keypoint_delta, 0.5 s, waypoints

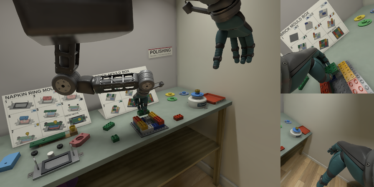R 261 76 452, 0 100 0, 87 0 50, 96, tips 15 -12 123, 21 106 124, 4 106 125, -13 107 122. L -18 353 756, 0 100 -1, 42 -1 -91, 26, tips 15 -25 124, 23 -67 125, 6 -67 125, -10 -43 56. Base. Camera 430, -3 32 95, 100 9 0

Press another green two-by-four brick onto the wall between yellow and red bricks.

R500500500 L512510503478499508490498482t501482495i499509497m500507497r500500500 B500500500
